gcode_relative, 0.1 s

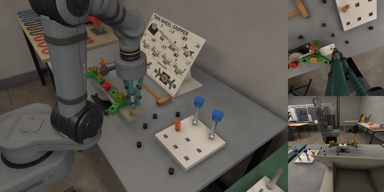R 415 9 996, 2 0 -100, 37 -93 1, 15. Base. Camera 108 -520 1523, 43 65 -63, 83 -56 0

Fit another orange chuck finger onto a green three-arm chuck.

G91 G1 X-13.2 Y19.2 Z2.9 A-0.1 B-0.2 C-5.8 S6.9
